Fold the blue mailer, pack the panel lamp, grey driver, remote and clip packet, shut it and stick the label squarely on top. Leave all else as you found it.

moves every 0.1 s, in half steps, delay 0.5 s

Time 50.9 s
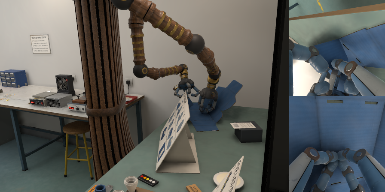C516 R600652667476597501433483573003t500491674i511501677m501513677r490502675e567527594 L577638699505572431496569572011t500496676i534500632m500465632r466500632e490575688

hold
hold
hold
Lr506500502
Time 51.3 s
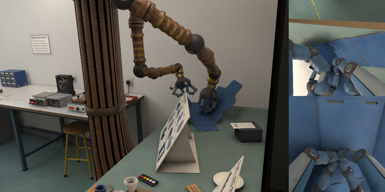C516 R600652667476597501433483573003t500491674i511501677m501513677r490502675e567527594 L576638714516573434490568573015t500500679i534500632m500465632r466500632e490575689

hold
Lr494500506
Lr491500507
Lr491500507
Lr493500506
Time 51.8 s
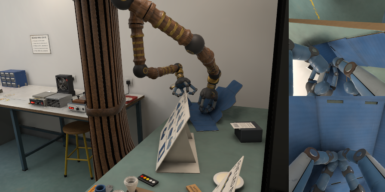C516 R600652667476597501433483573003t500491674i511501677m501513677r490502675e567527594 L577639714516574434489568573015t500500679i534500632m500465632r466500632e490575689

Lr495500505
Lr496500505
Lr497500505
Lr497500505
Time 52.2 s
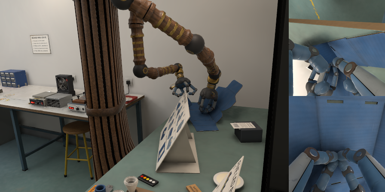C516 R600652667476597501433483573003t500491674i511501677m501513677r490502675e567527594 L577639714516574434489568573015t500500679i534500632m500465632r464500638e490575689

Lr497500505
Lr497500504
L498498500r497500504
R494504501e494496513 L498488500r497500504e505490495
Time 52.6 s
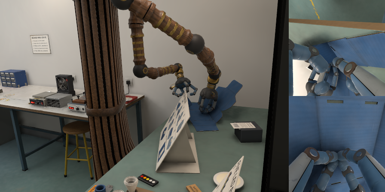C516 R600652667476597501433483573003t500491674i511501677m501513677r490502675e567527594 L577639714516574434489568573015t500500679i534500632m500465632r457500645e490575689

R494488501e494478513 L500472498r497500504e505472495
R496470499e493466509 L500460498r497500504e502460500
R496456497t500496503i504500502m500503502r495500503e496460503 L498456498r497500504e500456502
R496498497i504500502e493498511 L496498497r497500504e501494504
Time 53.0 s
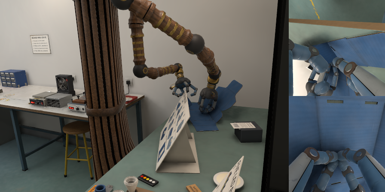C516 R600652667476597501433483573003t500491674i511501677m501513677r490502675e567527594 L577639714516574434489568573015t500500679i534500632m500465632r454500651e490575689

Rr496500502e497522508 Lr496500504e501522504
Lr496500504
Lr496500504
Lr496500504
